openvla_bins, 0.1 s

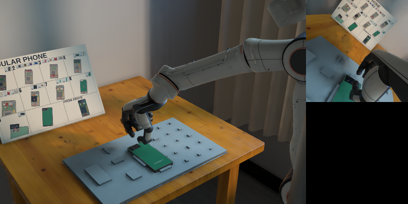R -56 131 1316, 0 89 45, -64 -35 68, 10, tips 24 44 155, 25 89 156, 9 62 106, -14 57 94, -31 55 85. Camera 1511, 0 -89 -45

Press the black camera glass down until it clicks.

127 129 128 128 128 128 19 128 128 128 128 128 128 128 128 128 128 128 128 128 128 128
